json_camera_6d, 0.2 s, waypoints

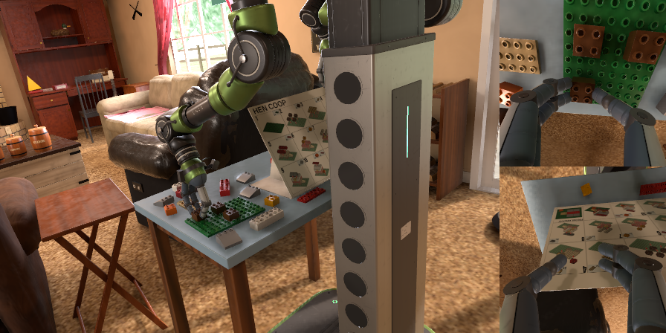R 279 -284 1221, 13 94 32, -75 31 -59, 43, tips 0 -31 145, 12 29 147, -12 29 147. L -141 122 1010, 9 92 37, 61 25 -75, 25, tips 0 20 144, 12 -22 146, -12 -22 146. Base. Camera 462, -13 -94 -33
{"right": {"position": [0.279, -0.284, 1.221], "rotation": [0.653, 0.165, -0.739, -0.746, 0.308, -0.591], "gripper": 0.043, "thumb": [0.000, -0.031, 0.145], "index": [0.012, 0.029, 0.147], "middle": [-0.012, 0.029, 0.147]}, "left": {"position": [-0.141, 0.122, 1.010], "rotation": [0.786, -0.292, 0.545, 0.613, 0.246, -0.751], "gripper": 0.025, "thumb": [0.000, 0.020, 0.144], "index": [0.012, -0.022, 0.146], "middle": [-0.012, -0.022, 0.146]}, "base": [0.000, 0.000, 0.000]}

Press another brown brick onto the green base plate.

{"right": {"position": [0.279, -0.284, 1.221], "rotation": [0.653, 0.165, -0.739, -0.746, 0.308, -0.591], "gripper": 0.043, "thumb": [0.000, -0.031, 0.145], "index": [0.012, 0.029, 0.146], "middle": [-0.012, 0.029, 0.146]}, "left": {"position": [-0.141, 0.123, 1.008], "rotation": [0.788, -0.293, 0.542, 0.610, 0.251, -0.752], "gripper": 0.010, "thumb": [0.000, -0.007, 0.131], "index": [0.012, 0.004, 0.136], "middle": [-0.012, 0.004, 0.136]}, "base": [0.000, 0.000, 0.000]}
